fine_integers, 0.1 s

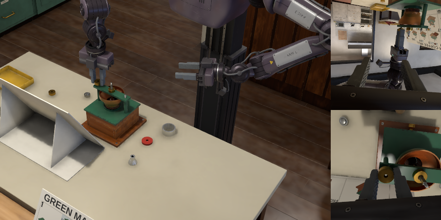R 475 -137 179, 0 0 -100, -31 95 0, 25. L 283 81 229, 48 -87 -12, 88 48 0, 53. Base. Camera 1402 937 1200, -60 -49 -63, -65 76 3
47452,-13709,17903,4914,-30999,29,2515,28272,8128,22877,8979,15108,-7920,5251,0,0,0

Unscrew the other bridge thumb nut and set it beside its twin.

47486,-13711,17950,10994,-29390,43,1615,28295,8118,22868,8983,15114,-7915,5251,-4,1,-3
